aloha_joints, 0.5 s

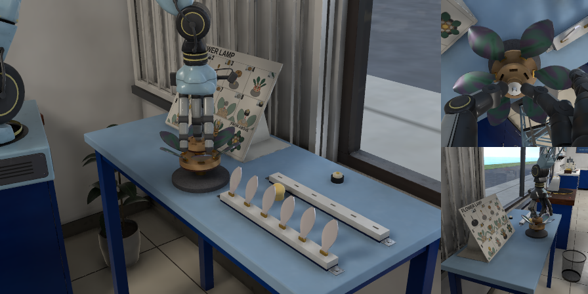R joints -35 23 -40 128 25 37 90, 547 0 147, 0 0 -100, -40 -92 0, 19, tips 0 -22 175, 30 97 176, 0 20 178, -30 95 176. Torso joints 504. Base. Camera 133 -1178 640, 34 85 -40, 92 -38 -3
[-0.606, 0.400, -0.701, 2.238, 0.436, 0.642, 1.568, 0.12, 0.000, -0.022, 0.175, 0.030, 0.097, 0.176, 0.000, 0.020, 0.178, -0.030, 0.095, 0.176, 0.504, 0.000, 0.000, 0.000]

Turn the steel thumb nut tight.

[-0.608, 0.399, -0.704, 2.237, 0.436, 0.645, 1.576, 0.19, 0.000, -0.029, 0.176, 0.030, 0.099, 0.175, 0.000, 0.027, 0.178, -0.030, 0.097, 0.175, 0.504, 0.000, 0.000, 0.000]
